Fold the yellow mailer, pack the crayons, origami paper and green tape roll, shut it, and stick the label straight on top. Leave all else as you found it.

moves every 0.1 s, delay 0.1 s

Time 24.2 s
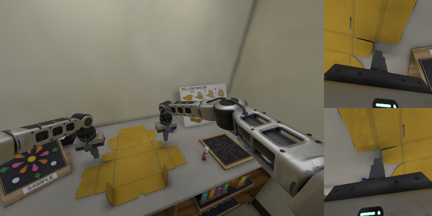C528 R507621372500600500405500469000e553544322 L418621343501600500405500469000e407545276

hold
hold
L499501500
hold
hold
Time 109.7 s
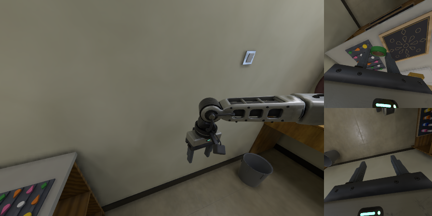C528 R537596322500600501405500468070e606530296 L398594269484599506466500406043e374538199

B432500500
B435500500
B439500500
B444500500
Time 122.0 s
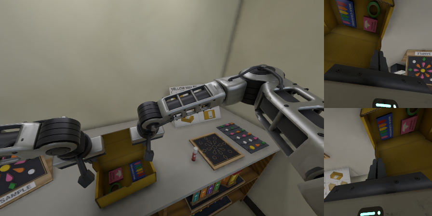C528 R483590334479586547407498462002e563522320 L439590315479586547410501457002e387531257

R507513489515500507500 L504512488515500507500
R506514490515500507500 L504512489515500507500
R506512490513501507518 L504511490514499507500
R507501487505501503500 L503507494509499504500
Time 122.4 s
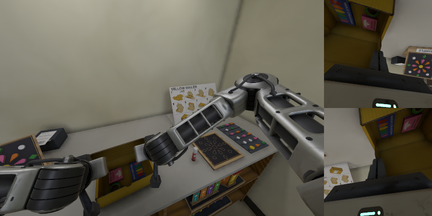C528 R486595329470570565408497462004e563528321 L441594310470570565409500458002e390536261

R510489485495500499500
R522480486488500495500 L500501499
R533477488485500493480
R527469490485499494500
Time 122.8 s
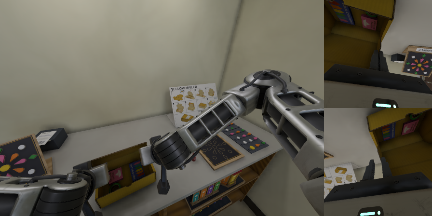C528 R495588323475579556407497463012e573522317 L442595309469567567410501457002e390538261

R513461491486498496500
R496459492487497497500
R482462491487497497500
R469469490486498497500e473480502
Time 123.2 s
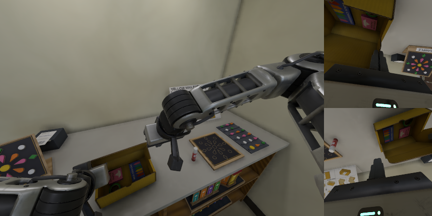C528 R494571320477590538409493460000e577513313 L441595309469567567410500457002e390538261

R462477489486498497500e462484504
R458487488487498497500e458492507
R456495488487497498500e455499507
R456504489487497498500
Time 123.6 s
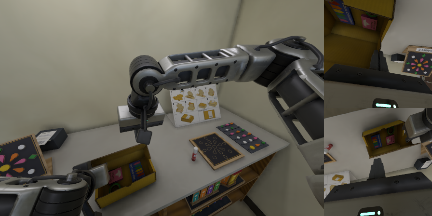C528 R477564315480596519410489459000e559508315 L442595309469567567410500457002e390538261

R459509490488498498500
R474507493492499499500
hold
hold
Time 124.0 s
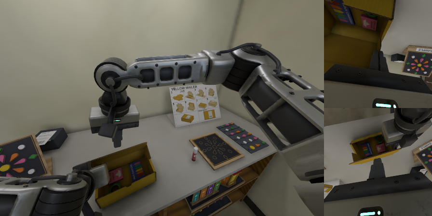C528 R466567312482598506410486458000e547511317 L442595309469567567410501457002e390538261

hold
R499509499500499500500
R499517497 L501499499499500499518
R499514497 L503493494496500498500e500491499
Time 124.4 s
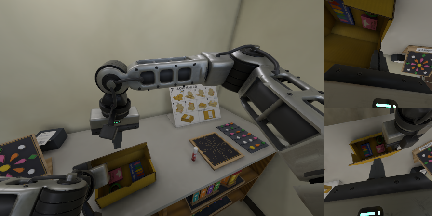C528 R466570311482598506411486458000e547513317 L442595309469568566410500457013e390537261

R500505498501500500500 L505485486493500496500e496484495
R501504497502500501500 L498479475489500494500
R503506495503500501500 L486480468486501493500
R504510492 L471487481486504491500
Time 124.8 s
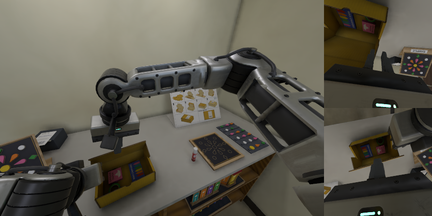C528 R466572310480598509411486457000e547513317 L440588299475579555409501458020e385531253

R505512490 L461495503488506489500
R505513490500500500500 L463499524489508488500
R504512492 L474500538490508488500
R502508496 L490503546490508488500
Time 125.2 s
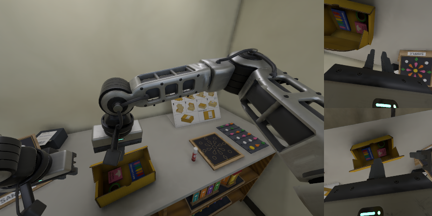C528 R468577306480598510411486457000e548514318 L426586307494590543406510466020e376532235

L503506547489509488500
R500503501 L515508545489509488500
L524510542490509488540e522504543
L531513536490508488540
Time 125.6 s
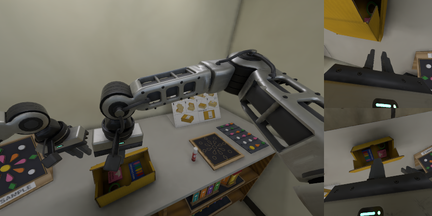C528 R468577305480598510411486457000e548514318 L432589326516595527406523476034e383533251

L535514532490508489540
L538515528490508489540
L540515524490509488536
L542516520490508488500
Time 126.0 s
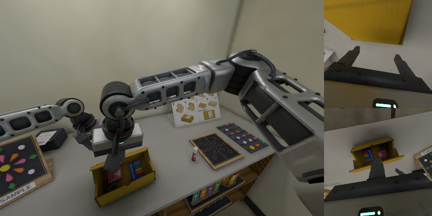C528 R468577305480598510411486457000e548514318 L448595338535593509408536483110e397540268

L541519516490507489500
L533527507494505493500e530517519
R500502501501501500500 L522532498
R501506499505501502500 L510523495
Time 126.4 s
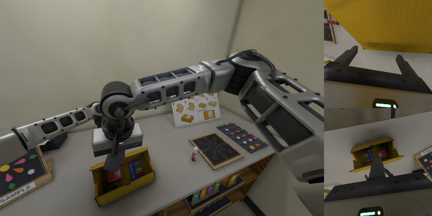C528 R468577305480597510411486457000e548514318 L462606341545589497411544487110e410548277

R503511496510502505500 L504509496
R503514495513502506500e498492497 L503504495
R503517496513502506500e494493497
R502526498513502506500
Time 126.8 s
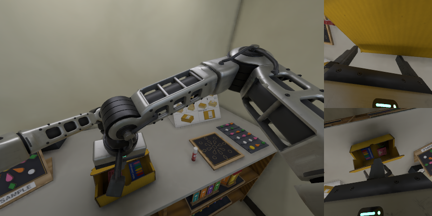C528 R470581302473593526411486457000e547511317 L462607341544590498411543488110e410548277

R501536500511502506500
R498540505505501503500 L503503494497503500500
R496537507498500499500 L504504493497508501500
R495530510492499496500 L504503493498509502500
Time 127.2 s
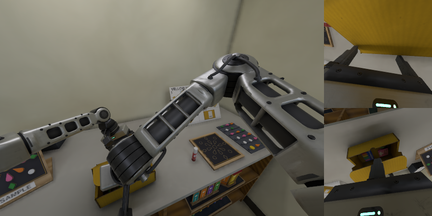C528 R469596302470589533411486457000e542518318 L463608339542590495410542493110e411548277

R495524511489499495500 L502502495499507504500
R496519511489499495500 L500504495499506506500
R497516509490498495500 L499507495499505507500
R499515506491498496500 L499509495500505509500
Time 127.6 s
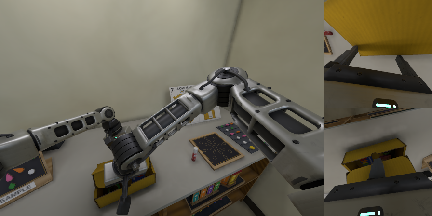C528 R468605306477596518411486457000e542524320 L464609338536593491407536501110e414548279

R500515503493499497500 L499510496500505510500
R500510500 L499511497500504510500
R501503498499500499500 L498512498500504510500
R505496493 L498512499500503508500
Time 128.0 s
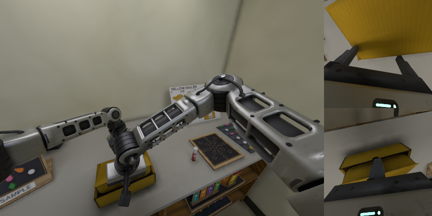C528 R468609305480597511411486457000e542527321 L465611338524597490403525508110e418546281

R511491490 L498512499500502507500
R518484492e514484498 L498511499
R522481495
R516486498 L498505499
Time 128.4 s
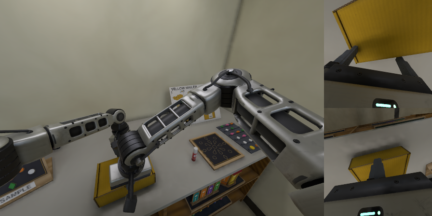C528 R475603302479597511411486457000e548522320 L465613338520597490403521510110e419547282

hold
hold
hold
R515484512499509505540 L496489501503494504500
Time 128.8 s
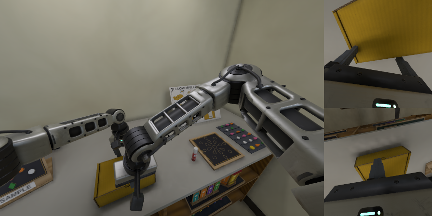C528 R476602302479597511411486457000e550521320 L465613338520597490403521509110e419547281

R530469524497517509540 L491472500506490506460e482476493
R537466533497521511530 L483460490506491504460
R537474537497521511500 L473462476504495501460
R536481542496521511500 L464472465503496500460e451480466
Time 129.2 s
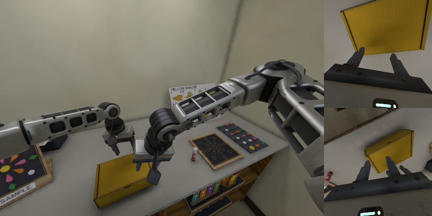C528 R490590314468594515406471484045e577520315 L458601333516599499401516500065e407538275

R536484545496521511500 L461479459504496499460e448484456
R537486546496521511500 L460485456504496499463e451491451
R536488547497521511500 L459489455504496499500e456495447
R535491548497521510500 L459492455505496499500e461498442
